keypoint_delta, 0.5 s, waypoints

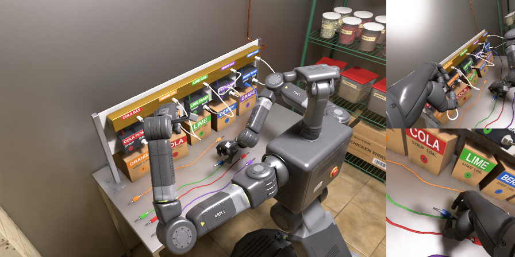R 85 1061 1012, -20 97 -13, -55 0 84, 18, tips 17 24 106, 17 70 108, 6 44 74, -10 40 66, -21 39 59. L -94 647 807, 19 88 43, 14 41 -90, 18, tips 17 -24 106, 17 -70 108, 6 -43 74, -10 -40 66, -22 -39 59. Base. Camera 1103, -4 64 77, 100 6 0

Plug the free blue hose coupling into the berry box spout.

R495530513502501497497501504t500500500i500501499m500500500r500500500l500500499 L500500500501502496500498505t499501500i500500500m500500499r500500500l500500500 B500500500
